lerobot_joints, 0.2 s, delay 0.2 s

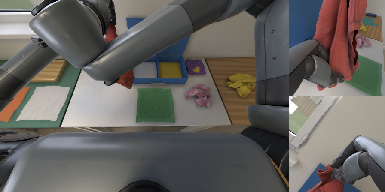R joints 112 33 -83 126 38 -106 114, 470 128 457, 65 0 -76, 76 1 65, 0, tips 15 37 124, 24 50 125, 6 51 126, -13 47 121. L joints 17 73 -13 119 121 -67 0, 440 172 239, -49 -46 -74, -68 73 0, 0, tips 16 -36 125, 24 -51 125, 6 -49 125, -13 -48 121. Torso joints 671. Base. Head 0 63. Camera 113 0 626, 45 0 -89, 0 -100 0
{"right_j1.pos": 112.5, "right_j2.pos": 32.6, "right_j3.pos": -83.2, "right_j4.pos": 126.1, "right_j5.pos": 38.4, "right_j6.pos": -106.1, "right_j7.pos": 113.8, "right_grip.pos": 0, "right_thumb_x.pos": 15.4, "right_thumb_y.pos": 36.6, "right_thumb_z.pos": 124.4, "right_index_x.pos": 23.7, "right_index_y.pos": 49.8, "right_index_z.pos": 124.7, "right_middle_x.pos": 5.6, "right_middle_y.pos": 51.2, "right_middle_z.pos": 126.1, "right_ring_x.pos": -12.6, "right_ring_y.pos": 47.3, "right_ring_z.pos": 121.3, "left_j1.pos": 16.8, "left_j2.pos": 72.9, "left_j3.pos": -13.4, "left_j4.pos": 118.8, "left_j5.pos": 120.7, "left_j6.pos": -67.3, "left_j7.pos": -0.4, "left_grip.pos": 0, "left_thumb_x.pos": 16.5, "left_thumb_y.pos": -36.0, "left_thumb_z.pos": 124.7, "left_index_x.pos": 23.8, "left_index_y.pos": -50.8, "left_index_z.pos": 125.0, "left_middle_x.pos": 5.6, "left_middle_y.pos": -49.1, "left_middle_z.pos": 125.4, "left_ring_x.pos": -12.6, "left_ring_y.pos": -47.6, "left_ring_z.pos": 121.1, "t1.pos": 671.3, "forward.pos": 0.0, "left.pos": 0.0, "turn_left.pos": 0.0, "pan.pos": -0.1, "tilt.pos": 63.0}

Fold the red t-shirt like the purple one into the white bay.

{"right_j1.pos": 112.5, "right_j2.pos": 32.6, "right_j3.pos": -83.1, "right_j4.pos": 126.1, "right_j5.pos": 38.4, "right_j6.pos": -106.2, "right_j7.pos": 113.9, "right_grip.pos": 0, "right_thumb_x.pos": 21.4, "right_thumb_y.pos": 71.6, "right_thumb_z.pos": 107.9, "right_index_x.pos": 21.7, "right_index_y.pos": 29.3, "right_index_z.pos": 114.9, "right_middle_x.pos": 5.6, "right_middle_y.pos": 38.7, "right_middle_z.pos": 119.5, "right_ring_x.pos": -12.1, "right_ring_y.pos": 47.3, "right_ring_z.pos": 121.3, "left_j1.pos": 15.2, "left_j2.pos": 74.2, "left_j3.pos": -11.8, "left_j4.pos": 119.7, "left_j5.pos": 120.6, "left_j6.pos": -66.2, "left_j7.pos": -0.6, "left_grip.pos": 0, "left_thumb_x.pos": 21.5, "left_thumb_y.pos": -71.9, "left_thumb_z.pos": 107.8, "left_index_x.pos": 21.8, "left_index_y.pos": -29.9, "left_index_z.pos": 115.1, "left_middle_x.pos": 5.6, "left_middle_y.pos": -37.8, "left_middle_z.pos": 119.4, "left_ring_x.pos": -13.0, "left_ring_y.pos": -47.4, "left_ring_z.pos": 121.1, "t1.pos": 671.3, "forward.pos": 0.0, "left.pos": 0.0, "turn_left.pos": 0.0, "pan.pos": -0.1, "tilt.pos": 63.0}
